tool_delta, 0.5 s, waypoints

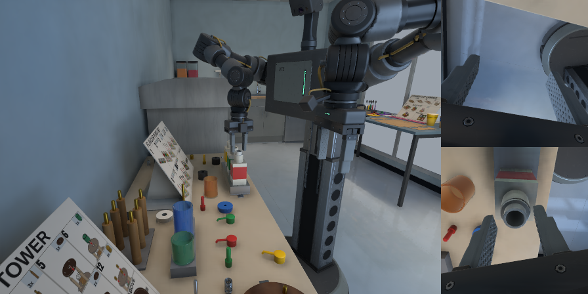R 73 293 944, 0 100 0, 92 0 39, 43. L 252 187 507, 0 100 0, -13 0 99, 78. Base. Camera 486, 0 29 96, 100 1 0

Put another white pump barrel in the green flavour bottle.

R585486478500500502500 L500500500 B500500500
